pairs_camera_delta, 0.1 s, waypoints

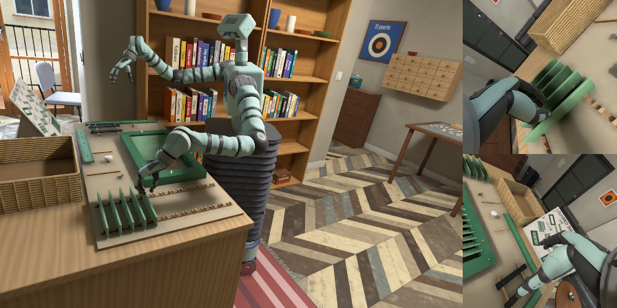R -545 -365 1377, -13 90 41, -61 25 -75, 81, tips 13 -10 103, 18 89 104, 3 90 105. L -277 119 909, -14 90 41, 86 -10 51, 12, tips 13 -27 104, 20 -52 105, 6 -52 105. Base. Camera 600, 13 -90 -40

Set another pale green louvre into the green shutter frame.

R: position x=+0 y=+0 z=+0 rotation rx=-0.1 ry=-0.4 rz=+0.0 thumb thumb_x=+0 thumb_y=+0 thumb_z=+0 index index_x=+0 index_y=+0 index_z=+0 middle middle_x=+0 middle_y=+0 middle_z=+0 | L: position x=+0 y=+0 z=+0 rotation rx=-0.2 ry=+0.2 rz=+0.3 grip=-1 thumb thumb_x=+0 thumb_y=+0 thumb_z=+0 index index_x=+0 index_y=+0 index_z=+0 middle middle_x=+0 middle_y=+0 middle_z=+0 | base forward=+0 left=+0 turn_left=+0.0
